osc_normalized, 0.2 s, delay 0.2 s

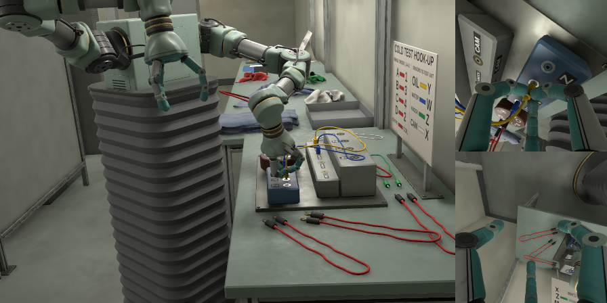R 476 -291 365, 26 -4 -97, -32 94 -13, 100, tips 0 -58 147, 50 29 147, -50 29 146. L 474 82 82, -7 38 -92, 15 -91 -39, 8, tips 0 7 129, 13 -6 132, -13 -4 131. Base. Camera 1284 -949 561, -68 67 -29, 72 69 -8

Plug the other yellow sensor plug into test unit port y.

[0.000, 0.000, 0.000, 0.000, 0.000, 0.000, -0.41, 0.000, 0.000, 0.000, 0.000, 0.000, 0.000, 0.000, 0.000, 0.000, -0.002, -0.002, 0.000, 0.000, 0.000, 0.000, 1.00, 0.000, 0.000, 0.006, 0.002, -0.006, 0.000, 0.000, 0.000, 0.000, 0.000, 0.000, 0.000]
